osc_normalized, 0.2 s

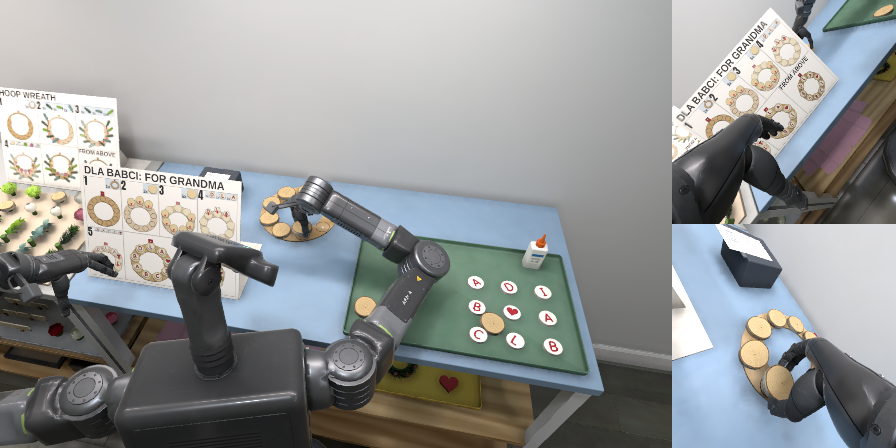R 587 -154 43, 0 0 -100, 97 22 0, 50, tips 15 13 124, 23 78 125, 7 78 126, -10 43 56, -22 42 51. L 340 309 146, 3 -3 -100, -79 61 -4, 96, tips 15 12 123, 21 -106 124, 4 -106 125, -13 -107 122, -28 -104 102. Base. Camera -246 -168 880, 70 -7 -71, -11 -99 -1

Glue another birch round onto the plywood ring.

[0.000, 0.001, -0.068, 0.000, 0.000, 0.000, 0.27, 0.000, 0.000, 0.000, 0.000, 0.000, 0.000, 0.000, 0.000, 0.000, 0.000, 0.000, 0.000, 0.000, 0.000, 0.000, 0.000, 0.000, 0.000, 0.000, 0.000, 0.000, -1.00, 0.000, 0.000, 0.000, 0.000, 0.000, 0.000, 0.000, 0.000, 0.000, 0.000, 0.000, 0.000, 0.000, 0.000, 0.000, 0.000, 0.000, 0.000]
